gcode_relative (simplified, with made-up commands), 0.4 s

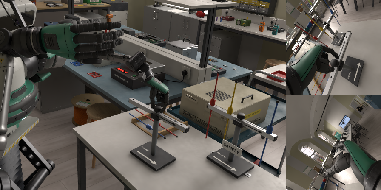R 441 -199 682, 76 63 15, 62 -77 10, 96, tips 15 -12 123, 21 106 124, 4 106 125, -13 107 122, -28 104 102. L 531 276 254, -1 0 -100, -97 -24 1, 7, tips -3 -30 124, 33 -60 125, 7 -44 69, -10 -42 62, -21 -40 56. Base. Camera 631 -828 822, -14 90 -42, 98 18 7

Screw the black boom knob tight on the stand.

T2 G91 G1 X0.0 Y0.0 Z0.0 A0.0 B0.0 C0.0 S21.7
T2 M100 (thumb) 20.7 9.7 0.2
T2 M100 (index) -20.1 -8.3 0.0
